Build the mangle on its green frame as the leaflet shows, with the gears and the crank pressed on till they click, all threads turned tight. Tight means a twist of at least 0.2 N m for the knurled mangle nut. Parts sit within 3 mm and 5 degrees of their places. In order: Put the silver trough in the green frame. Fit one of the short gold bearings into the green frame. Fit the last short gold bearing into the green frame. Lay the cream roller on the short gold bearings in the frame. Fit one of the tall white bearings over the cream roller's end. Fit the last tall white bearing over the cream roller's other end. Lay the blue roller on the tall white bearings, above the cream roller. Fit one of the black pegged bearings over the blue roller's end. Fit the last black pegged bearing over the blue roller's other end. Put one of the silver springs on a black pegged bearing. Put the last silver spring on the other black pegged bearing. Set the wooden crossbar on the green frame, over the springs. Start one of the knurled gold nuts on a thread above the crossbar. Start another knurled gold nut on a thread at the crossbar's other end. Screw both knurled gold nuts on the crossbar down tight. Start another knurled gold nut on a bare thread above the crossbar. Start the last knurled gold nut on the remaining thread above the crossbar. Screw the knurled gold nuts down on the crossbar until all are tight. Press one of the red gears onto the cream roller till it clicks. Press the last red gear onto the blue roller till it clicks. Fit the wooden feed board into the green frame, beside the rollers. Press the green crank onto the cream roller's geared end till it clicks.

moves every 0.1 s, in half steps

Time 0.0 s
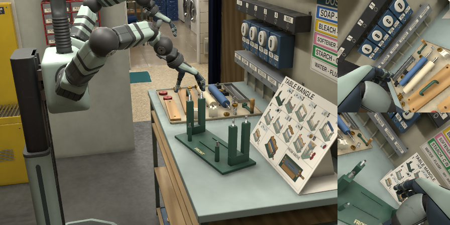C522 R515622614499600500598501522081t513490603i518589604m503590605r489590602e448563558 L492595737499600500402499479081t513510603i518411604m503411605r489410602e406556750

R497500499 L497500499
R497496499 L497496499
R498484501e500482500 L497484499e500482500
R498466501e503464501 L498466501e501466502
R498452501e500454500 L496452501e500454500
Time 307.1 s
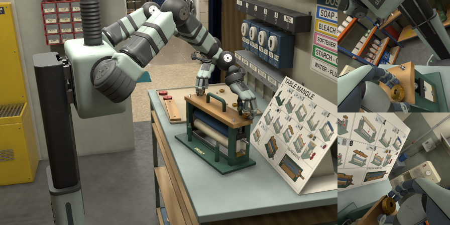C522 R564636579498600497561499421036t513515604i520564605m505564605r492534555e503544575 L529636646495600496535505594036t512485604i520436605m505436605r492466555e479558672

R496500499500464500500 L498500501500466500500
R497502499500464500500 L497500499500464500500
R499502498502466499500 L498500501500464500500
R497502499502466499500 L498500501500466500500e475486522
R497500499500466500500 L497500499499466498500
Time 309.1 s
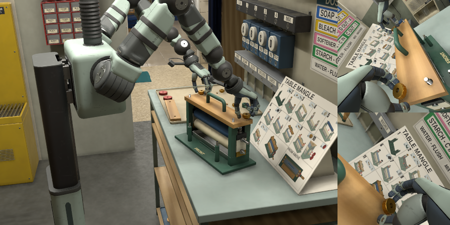C522 R563636579502600498592499538036t513515604i520564605m505564605r492534555e504532546 L529636646502600494419505559036t512485604i520436605m505436605r492466555e458543682

R499502498500464500500 L497500499500464500500
R499502498500466500500 L499500496500466500500
R499500496500466500500 L499502496500466500500
R497500499502464499500 L497502499500466500500
R497502499502464499500 L496500499500466500500
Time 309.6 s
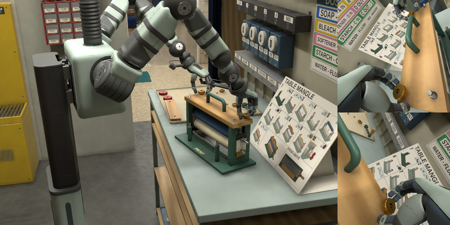C522 R563636579503600498577499563036t513515604i520564605m505564605r492534555e507534537 L529636646503600495406505533036t512485604i520436605m505436605r492466555e458540678

R499502498500466500500 L497500499499466498500
R499502498500466500500 L497500499500466500500
R497502499500464500500 L497500499500466500500
R497500499500464500500 L499500498500466500500
R497500499500466500500 L499502496500466500500
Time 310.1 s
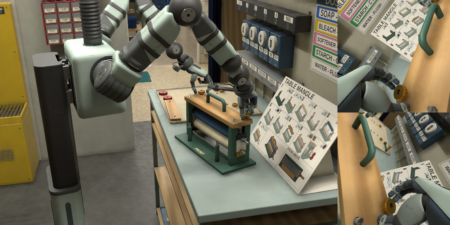C522 R563636579503600500550499587036t513515604i520564605m505564605r492534555e510537532 L529636646505600497400505499036t512485604i520436605m505436605r492466555e461536670

R498502501500466500500 L497502497500466500500
R498502501500466500500 L497500499500464500500
R500500500500466500500 L497500499500464500500
R497500499500464500500 L497500499499466498500
R497502499500464500500 L497502499499466498500
